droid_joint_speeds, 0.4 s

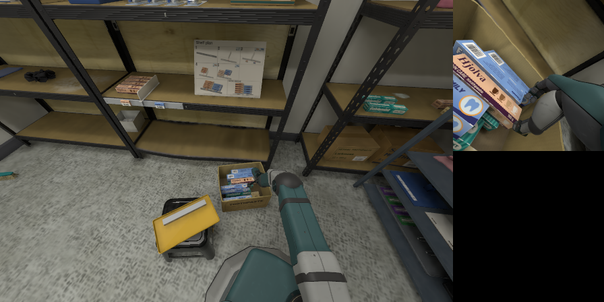R joints -35 86 67 -19 -9, 610 393 157, 18 1 -98, 74 66 14, 55, tips 15 12 124, 21 82 125, 4 82 126. Torso joints 179. Base. Head 35 49. Camera 4 218 1129, 54 38 -75, 58 -81 0

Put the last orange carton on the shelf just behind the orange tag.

[0.06, 0.30, -0.36, 0.06, -0.07, 0.43, 0.000, 0.000, 0.000, 0.000, 0.000, 0.000, 0.000, 0.000, 0.000, 0.000, 0.000, 0.000, 0.000, 0.00, 0.00]
